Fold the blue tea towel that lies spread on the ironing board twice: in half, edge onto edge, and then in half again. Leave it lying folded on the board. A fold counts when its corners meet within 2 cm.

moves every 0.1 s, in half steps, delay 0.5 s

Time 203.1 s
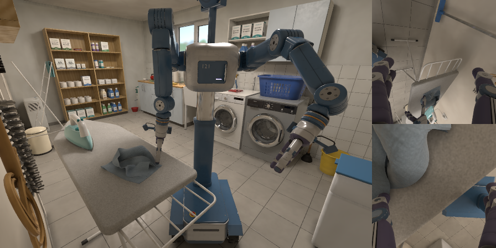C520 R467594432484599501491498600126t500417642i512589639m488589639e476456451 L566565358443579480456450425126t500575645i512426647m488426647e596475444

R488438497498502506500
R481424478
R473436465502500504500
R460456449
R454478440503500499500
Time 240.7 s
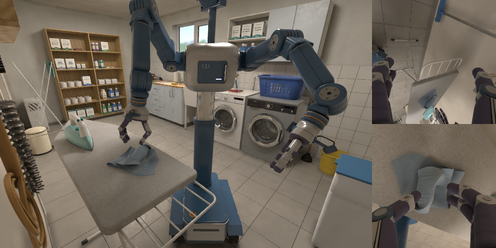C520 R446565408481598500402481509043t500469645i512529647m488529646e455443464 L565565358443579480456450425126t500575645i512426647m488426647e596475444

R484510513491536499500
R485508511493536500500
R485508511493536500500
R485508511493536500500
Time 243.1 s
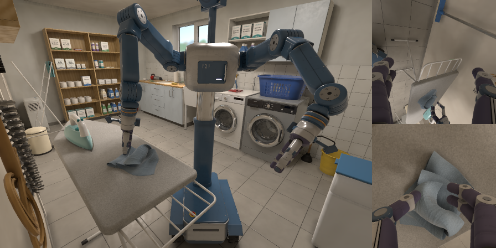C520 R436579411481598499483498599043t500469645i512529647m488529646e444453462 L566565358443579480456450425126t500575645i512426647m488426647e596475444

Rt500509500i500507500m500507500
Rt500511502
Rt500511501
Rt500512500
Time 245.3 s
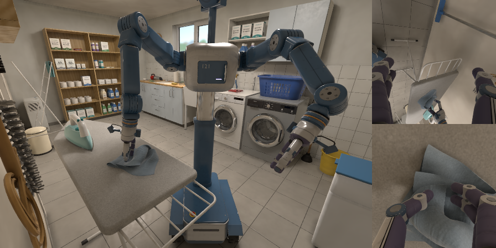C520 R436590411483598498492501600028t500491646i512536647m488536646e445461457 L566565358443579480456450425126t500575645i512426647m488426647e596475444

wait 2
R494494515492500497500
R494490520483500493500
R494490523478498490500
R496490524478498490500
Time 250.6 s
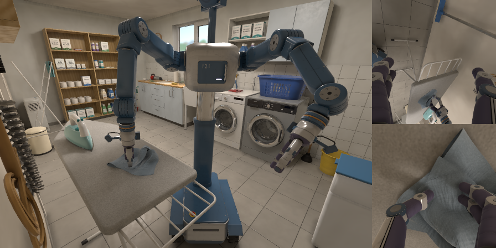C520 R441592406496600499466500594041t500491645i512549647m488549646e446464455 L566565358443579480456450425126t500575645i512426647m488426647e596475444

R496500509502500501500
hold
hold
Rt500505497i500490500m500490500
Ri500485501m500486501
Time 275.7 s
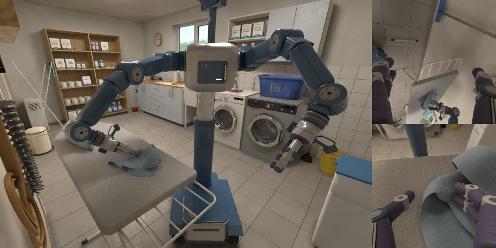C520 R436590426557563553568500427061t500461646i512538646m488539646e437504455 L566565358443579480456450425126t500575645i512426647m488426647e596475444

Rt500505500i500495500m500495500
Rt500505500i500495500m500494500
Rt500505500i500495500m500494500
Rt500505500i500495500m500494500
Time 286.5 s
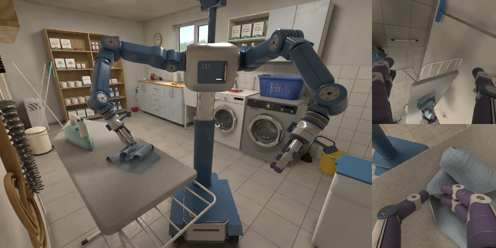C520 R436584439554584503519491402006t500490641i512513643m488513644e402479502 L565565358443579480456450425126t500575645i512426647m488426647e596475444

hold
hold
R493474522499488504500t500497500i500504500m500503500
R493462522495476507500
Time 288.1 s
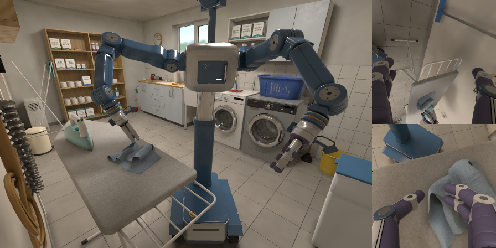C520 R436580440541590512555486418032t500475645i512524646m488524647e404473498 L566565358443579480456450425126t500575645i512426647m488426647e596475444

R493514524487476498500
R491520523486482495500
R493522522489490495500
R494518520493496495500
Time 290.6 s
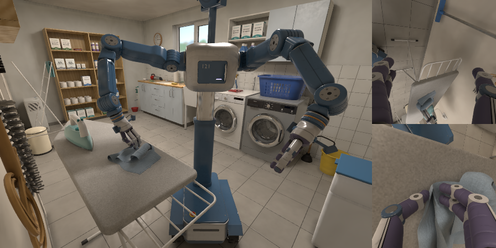C520 R435591441538593505580471447011t500487646i512515646m488514647e404476497 L566565358443579480456450425126t500575645i512426647m488426647e596475444

Rt500502499i500493499m500492499
Rm500495499
Ri500492499m500498499
Ri500492499
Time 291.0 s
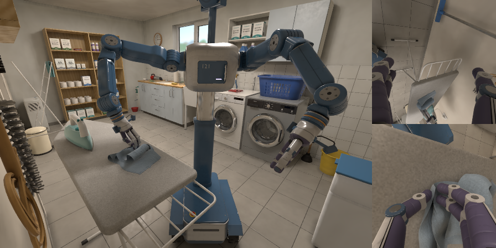C520 R435591441538593505580471447005t500489647i512513647m488510648e404476497 L566565358443579480456450425126t500575645i512426647m488426647e596475444

Ri500492499
R494490520i500496498m500497499
Rt500514494i500490495m500490496
Rt500523488i500484491m500483492
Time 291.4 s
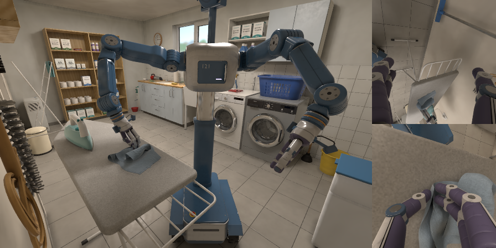C520 R435591441538592505580471447003t500488647i512509648m488507648e404476497 L566565358443579480456450425126t500575645i512426647m488426647e596475444

Rt500528484i500479489m500479489
hold
hold
hold
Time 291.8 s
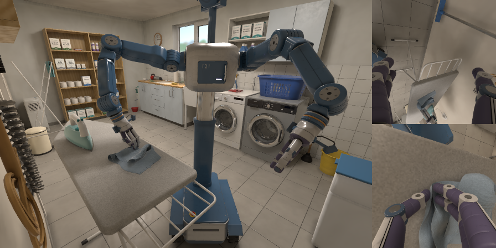C520 R435591441538592505580471447002t500488647i512507648m488507647e404476497 L566565358443579480456450425126t500575645i512426647m488426647e596475444

R493460517504502505500
R493432514506504509500
R494414513507504512500
R494416515508504510500
R495418511508504510500
R497420505505504511500
R497420498505506511500
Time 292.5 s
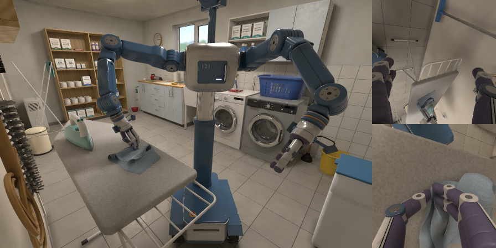C520 R435587441536593506580473446000t500489646i512506647m488506647e403476501 L565565358443579480456450425126t500575645i512426647m488426647e596475444

R499424497505506511500
R499424497503506509500
R502424497503506509500
R503426492503508509500
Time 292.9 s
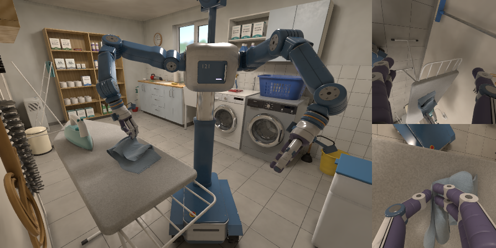C520 R435572438529595509579481442000t500489646i512506647m488506647e402472505 L565565358443579480456450425126t500575645i512426647m488426647e596475444

R505430489502506508500
R510430482502506508500
R512434482500506507500
R515436479500506507500
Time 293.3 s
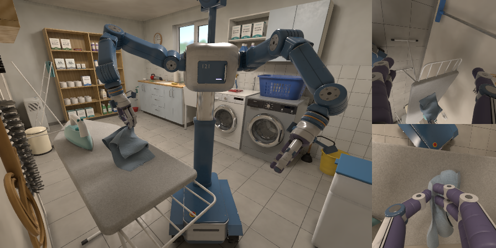C520 R436557433522597509578488439000t500489646i512506647m488506647e408459502 L566565358443579480456450425126t500575645i512426647m488426647e596475444

R516434477498506506500
R515434474497506508500
R516436472497506508500
R516436472497504508500
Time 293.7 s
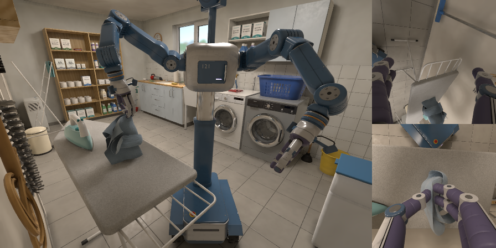C520 R438543428515598510576495435000t500489646i512506647m488506647e419445498 L565565358443579480456450425126t500575645i512426647m488426647e596475444

R517440475498504506500
R511462488499504504500
R502484501
hold
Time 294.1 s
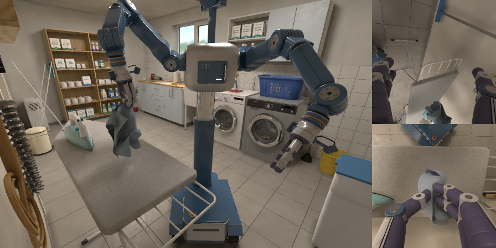C520 R442530421510599508574498433000t500489646i512506647m488506647e432434494 L566565358443579480456450425126t500575645i512426647m488426647e596475444

hold
hold
hold
hold
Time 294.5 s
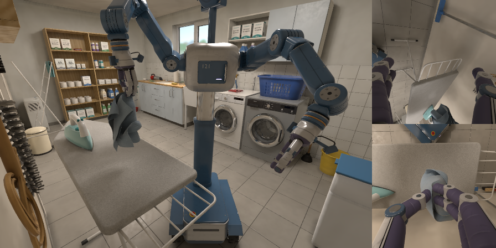C520 R445521415506600507572501431000t500489646i512506647m488506647e440429492 L566565358443579480456450425126t500575645i512426647m488426647e596475444

hold
hold
hold
hold
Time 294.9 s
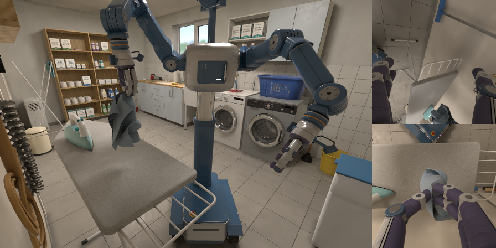C520 R445521416506600507572500431000t500489646i512506647m488506647e440429492 L565565358443579480456450425126t500575645i512426647m488426647e596475444

hold
hold
hold
hold
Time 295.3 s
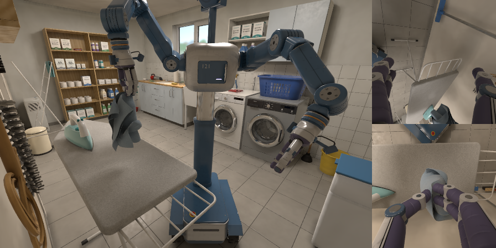C520 R445521416506600507572500431000t500489646i512506647m488506647e440429492 L566565358443579480456450425126t500575645i512426647m488426647e596475444

hold
hold
hold
hold
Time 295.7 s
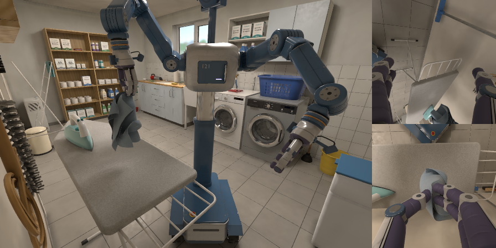C520 R445521416506600507572500431000t500489646i512506647m488506647e440429492 L566565358443579480456450425126t500575645i512426647m488426647e596475444

hold
hold
hold
hold
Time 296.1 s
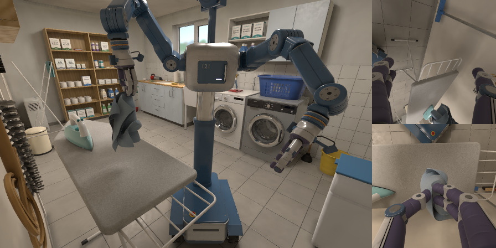C520 R445521416506600507572500431000t500489646i512506647m488506647e440429492 L565565358443579480456450425126t500575645i512426647m488426647e596475444

hold
hold
hold
hold
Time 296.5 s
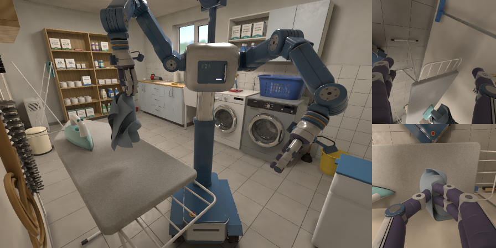C520 R445521416506600507572500431000t500489646i512506647m488506647e440429492 L566565358443579480456450425126t500575645i512426647m488426647e596475444

hold
hold
hold
Lt500499500i500502500m500502500
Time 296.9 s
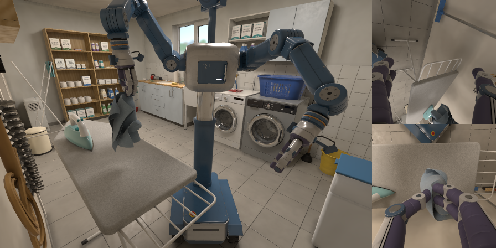C520 R445521416506600507572500431000t500489646i512506647m488506647e440429492 L566565358443579480456450425126t500575645i512426647m488426647e596475444

Lt500503498i500504500m500504500
Lt500489504i500505501m500505501
Lt500477507i500506501m500506501
Li500507501m500507501
Lt500477505i500507501m500507501
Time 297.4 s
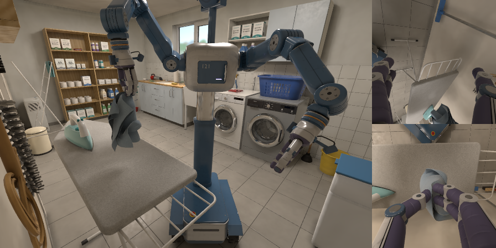C520 R445521416506600507572500431000t500489646i512506647m488506647e440429492 L566565358443579480456450425126t500575645i512426647m488426647e596475444

Lt500476503i500506501m500506501
Lt500476501i500506500m500506500
Lt500476500i500506500m500506500
Lt500478498i500505500m500505500
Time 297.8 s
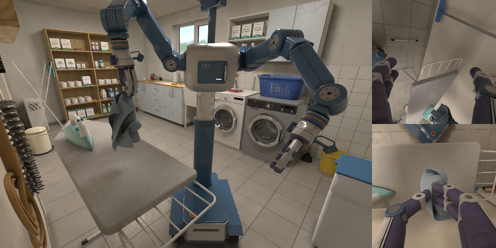C520 R445521416506600507572500431000t500489646i512506647m488506647e440429492 L566565358443579480456450425112t500562650i512432647m488432647e596475444

Lt500482496i500505499m500505499
Lt500486496i500505499m500505499
Lt500489495i500505499m500505499
R499498504 L495510528503502502500t500490494i500505499m500505499
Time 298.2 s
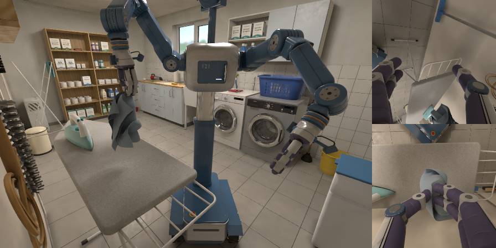C520 R445521416506600507572500431000t500489646i512506647m488506647e440429492 L566565358443579480456450425077t500534654i512440648m488440648e596475444

R515496496500500500500 L477498533497508505500t500491493
R533496486500498500500 L457486538492516509500t500491493
R544496482500496500500 L446478540488522511500t500494495
R546496478500496500500 L443476541485524511500t500496497
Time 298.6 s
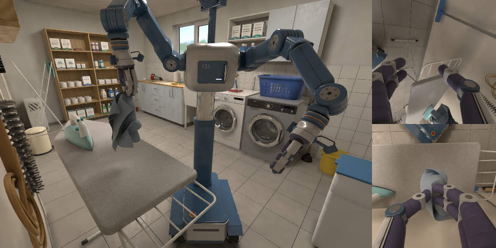C520 R445521416506600507572500431000t500489646i512506647m488506647e440429492 L566565358443579480456450425049t500513650i512447647m488447647e596475444

R546494478500496500500 L444474539484524513500
R545496480498496499500 L442474538484524513500t500499499
R545496480498496499500 L444474537484524513500
R543494479498496499500 L445474535485524511500
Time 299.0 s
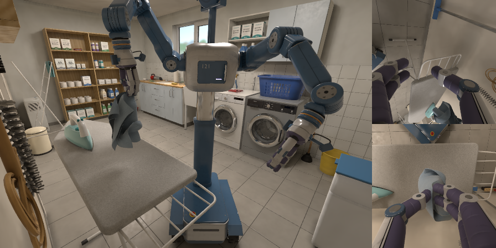C520 R449521413506600507573500432000t500489646i512506647m488506647e447427488 L560562360439576480453444432034t500501642i512451647m488451647e594470445

R543494479500496500500 L446472533485522511500
R545496477500496500500 L446472533484522513500
R546496478 L444472532484524513500
R545496480499496497500 L445470531484524513500
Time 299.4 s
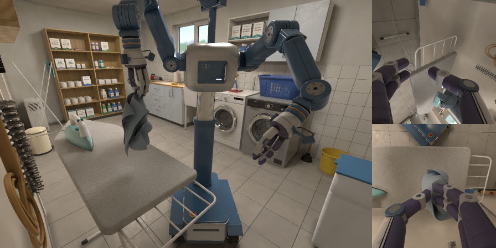C520 R459520407505600507575501434000t500489646i512506647m488506647e458426482 L548556366430569482448433448031t500499640i512451647m488451647e590466446

R546494478498496499500 L443470531485524511500
R543494479498496499500 L444470532485522511500
R541494482498496499500 L448472530485522511500
R538496483 L452474528485520511500
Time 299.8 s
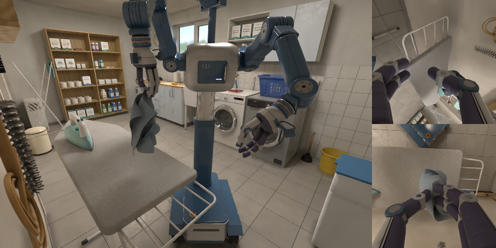C520 R468520402505600508577501437000t500489646i512506647m488506647e469427477 L537551371422561487446424464031t500499640i512451647m488451647e585463447

R535496485500498500500 L460478523489516509500
R528496488500498500500 L465480522492514509500
R524496492 L469482520492514509500
R521496495498498499500 L472484520491512506500
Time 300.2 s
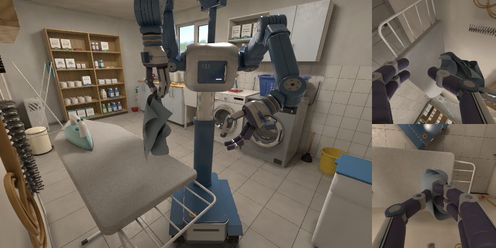C520 R478519397505600508579501439000t500489646i512506647m488506647e477430473 L526546377416554494448417482031t500499640i512451647m488451647e579462449

R521496495498496499500 L475486519492510504500
R518498495 L479486517494508505500
R510498500 L487490513
hold
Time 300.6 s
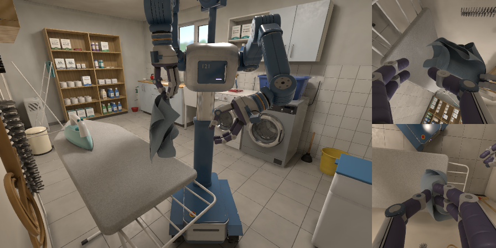C520 R484519393505600508580501440000t500489646i512506647m488506647e482432470 L518542380412548500452413494031t500499640i512451647m488451647e575462449

L497496508500502500500
hold
hold
hold
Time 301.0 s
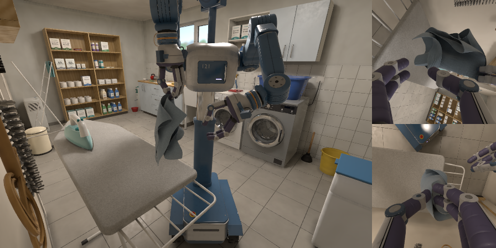C520 R488519391505600507581500442000t500489646i512506647m488506647e484433469 L513540383411546503454411502031t500499640i512451647m488451647e573462450

hold
hold
hold
hold
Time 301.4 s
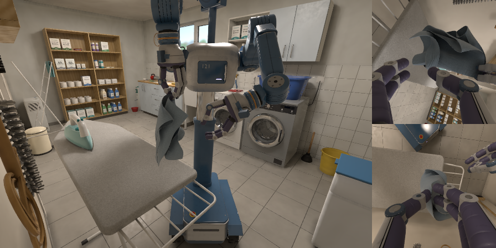C520 R488519390505600507581500442000t500489646i512506647m488506647e484433469 L513540383411546504454411502031t500499640i512451647m488451647e573462450

hold
hold
hold
hold
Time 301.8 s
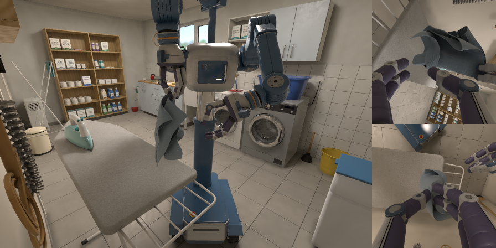C520 R488519390505600507581500442000t500489646i512506647m488506647e484433469 L513540383411546504454411502031t500499640i512451647m488451647e573462450

hold
hold
hold
hold
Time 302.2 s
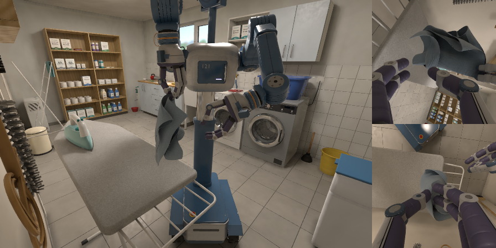C520 R488519390505600507581500442000t500489646i512506647m488506647e484433469 L513540383411546504454411502031t500499640i512451647m488451647e573462450

hold
Li500491500m500491500
Li500490500m500490500
Li500485498m500485498
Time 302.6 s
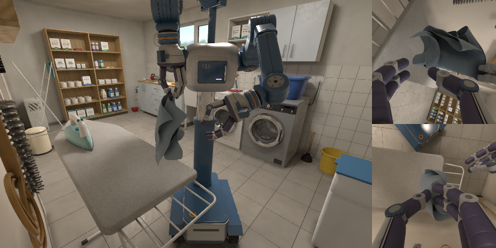C520 R488519390505600507581500442000t500489646i512506647m488506647e484433469 L513540383411546504454411502031t500499640i512451647m488451647e573462450

Li500487498m500487498
Li500489498m500489498
Li500492499m500492499
Li500493499m500493499
